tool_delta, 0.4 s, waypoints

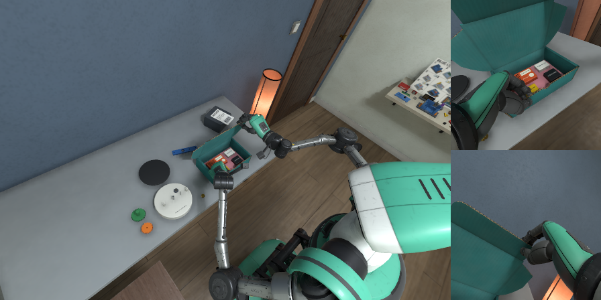R 171 655 683, -53 60 60, -40 -80 45, 0, tips 15 43 123, 25 54 126, 7 54 126, -10 42 56, -22 40 52. L 133 843 532, 39 89 23, 50 1 -86, 0, tips 16 -39 124, 25 -53 126, 6 -50 125, -10 -41 57, -21 -40 52. Base. Camera 904, 12 78 62, 99 -15 0

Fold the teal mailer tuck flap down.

R501476514475500500500t505535480i494479490m497479487r499501499l500500500 L500499500500499500501t505463478i494520490m498518488r500499499l500500500 B500500501
